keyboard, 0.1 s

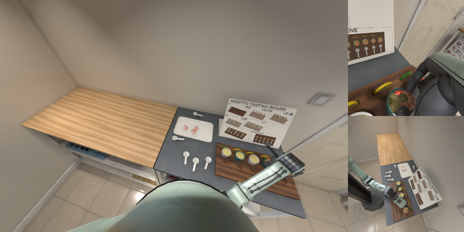R 593 717 273, -5 98 17, 97 1 23, 18, tips 22 30 129, 23 81 131, 8 54 76, -13 51 68. Base. Camera 787, 0 73 68, 100 0 0

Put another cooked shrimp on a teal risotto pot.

> a1 f3 x15
